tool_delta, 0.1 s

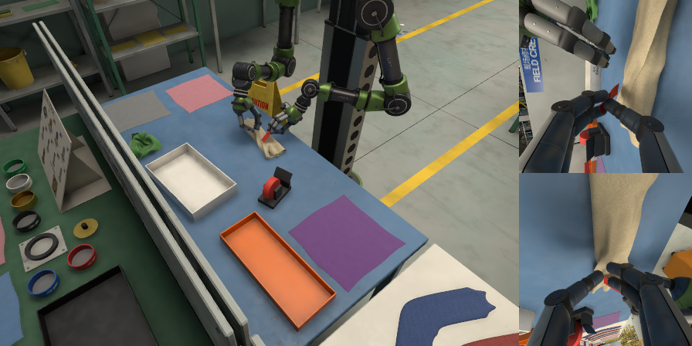R -51 874 1114, 39 90 -22, 78 -19 60, 4, tips 0 -11 145, 12 10 146, -12 10 147. L 25 871 1087, -81 31 -50, 26 95 16, 0, tips 0 5 143, 12 -4 145, -12 -4 144. Base. Camera 944, -2 72 69, 100 3 0

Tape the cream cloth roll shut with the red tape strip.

R500500500500500500499t500500500i500500500m500500500 L500501502t500493497i500505498m500505498 B500500500
